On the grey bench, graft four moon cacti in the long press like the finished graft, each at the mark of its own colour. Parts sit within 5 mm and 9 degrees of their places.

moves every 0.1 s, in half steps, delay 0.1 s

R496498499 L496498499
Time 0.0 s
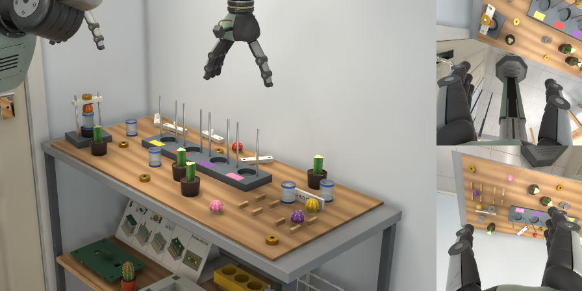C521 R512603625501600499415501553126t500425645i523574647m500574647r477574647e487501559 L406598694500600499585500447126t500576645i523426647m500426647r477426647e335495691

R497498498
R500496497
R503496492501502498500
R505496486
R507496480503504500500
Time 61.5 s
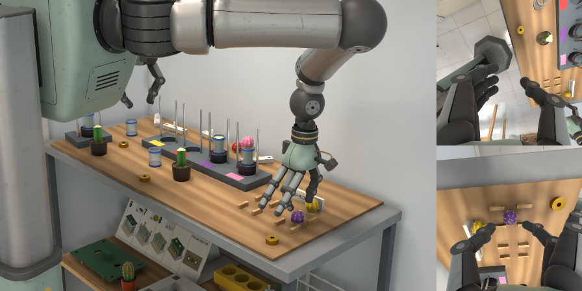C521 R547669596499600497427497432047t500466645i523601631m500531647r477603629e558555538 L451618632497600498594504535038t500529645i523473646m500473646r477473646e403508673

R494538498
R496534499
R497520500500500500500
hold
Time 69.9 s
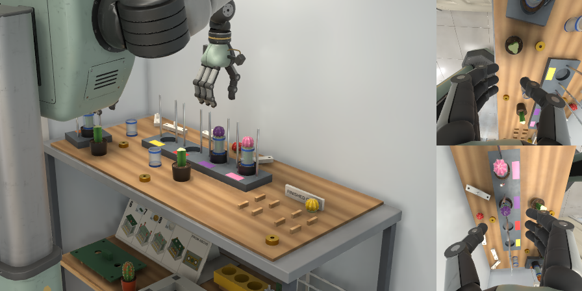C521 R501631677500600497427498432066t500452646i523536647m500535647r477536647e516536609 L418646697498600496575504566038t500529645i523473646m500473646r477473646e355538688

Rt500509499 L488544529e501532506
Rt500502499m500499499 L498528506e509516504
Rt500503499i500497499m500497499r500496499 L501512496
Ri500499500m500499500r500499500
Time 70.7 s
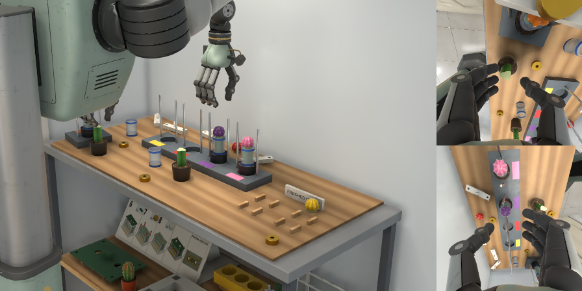C521 R501631676500600497427498432049t500464645i523531647m500531647r477531647e516536609 L414656705498600497573503568038t500529645i523473646m500473646r477473646e354546689

Rt500502500i500499500m500500499r500499500 L499502492
Rt500502500i500501500m500501500r500501500 L495508486e497518500
L493518490e494526501
L498524496e500524503
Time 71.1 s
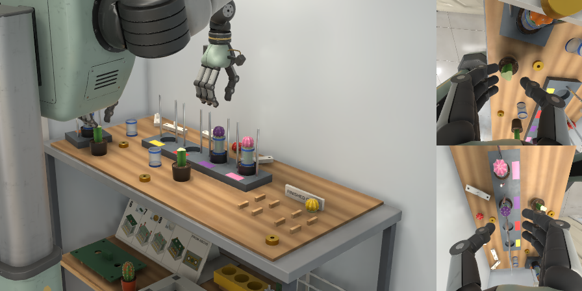C521 R501631676500600497427498432048t500465645i523531647m500531646r477531647e516536609 L413658704498600497573504568038t500529645i523473646m500473646r477473646e354547689

L501526498e509516504
L502522497
L502512497
hold
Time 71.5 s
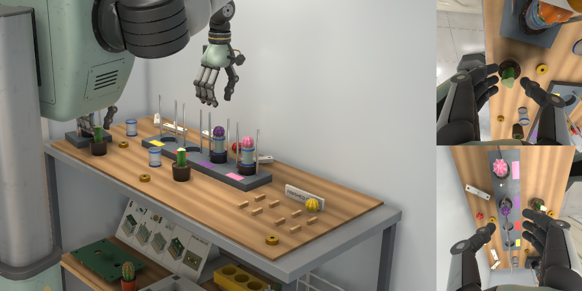C521 R501631677500600497427498432047t500466645i523531647m500532647r477531647e516536609 L413663704498600497573504568038t500529645i523473646m500473646r477473646e354551689

hold
hold
hold
hold
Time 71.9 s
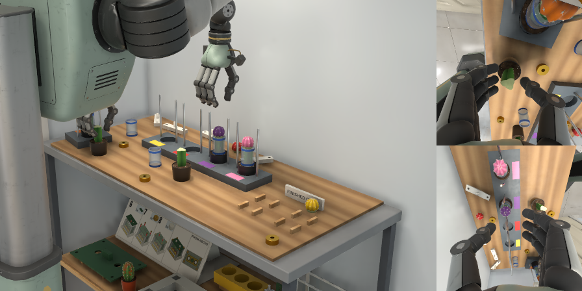C521 R501631676500600497427498432047t500466645i523531647m500532647r477531647e517536609 L413664704498600497573504568038t500529645i523473646m500473646r477473646e354551690

L504496495
hold
hold
hold
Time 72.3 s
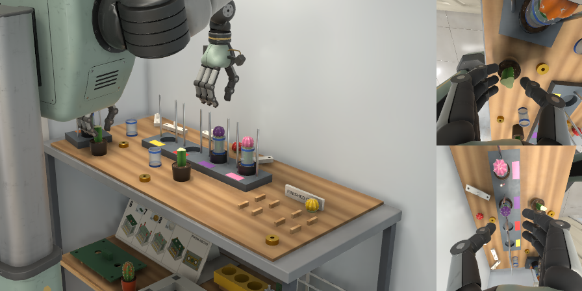C521 R501631676500600497427498432047t500467645i523531647m500532647r477531647e516536609 L413664704498600497573504568038t500529645i523473646m500473646r477473646e355551690

Lt500497500i500502500m500502500r500502500
Lt500494500i500505500m500505500r500505500
Lt500491500i500509500m500509500r500509500
Lt500492500i500507500m500507500r500507500
Lt500496499i500501500m500501500r500501500
Lt500497499i500499500m500500499r500499500
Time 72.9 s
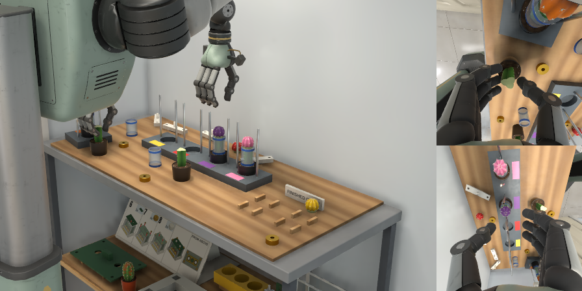C521 R501631676500600497427498432047t500467645i523531647m500532647r477531647e516536609 L413664704498600497573504568024t500522645i523480646m500480647r477480646e355551690

Lt500499499
Lt500497500i500502500m500504500r500502500
Lm500504500
hold
Lt500497499
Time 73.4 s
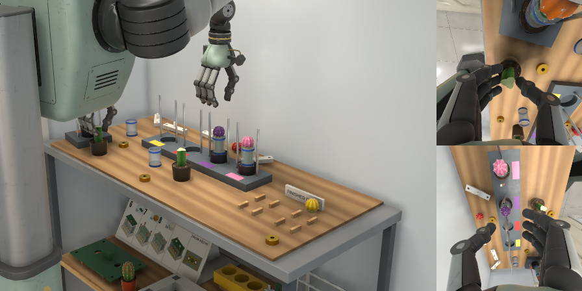C521 R501631677500600497427498432047t500467645i523531647m500532647r477531647e516536609 L413664704498600497573504568023t500520645i523481646m500479647r477481646e355551690

L504490498i500501500m500504499r500501500
L512468497
L534448498
L573446500
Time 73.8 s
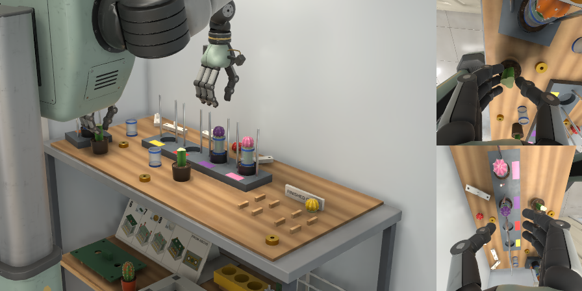C521 R501631677500600497427498432047t500467645i523531647m500532647r477531647e516536609 L414661704498600497573504568023t500520645i523482646m500479647r477482646e355550690

L607454501t500497499i500501500r500501500
L625464504t500496499m500505499
L626474512
L621480526t500495499i500501500m500506499r500501500e629496492
